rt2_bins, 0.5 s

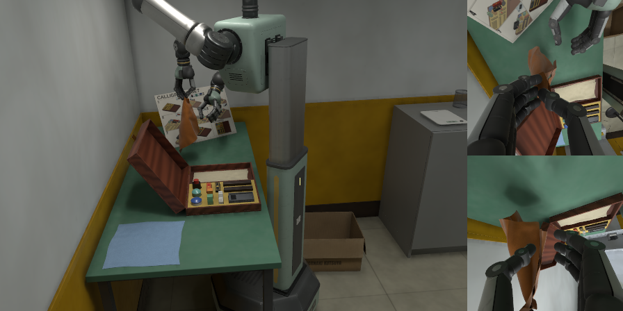R 385 -120 194, -11 76 -64, -99 -12 2, 29, tips 0 -24 145, 23 23 146, 0 23 146, -23 23 146. L 419 -23 329, -1 0 -100, -97 -25 1, 0, tips 0 -3 141, 23 -14 147, 0 -17 148, -23 -14 146. Base. Camera -717 1428 858, 47 -77 -42, -86 -51 -4

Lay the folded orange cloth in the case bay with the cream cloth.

0 132 129 130 134 125 136 194 128 128 128 128 128 128 128 128 128 128 128 128 128 128 128 128 128 113 255 128 128 128 128 128 128 128 128 128 128 128 128 128 128 128
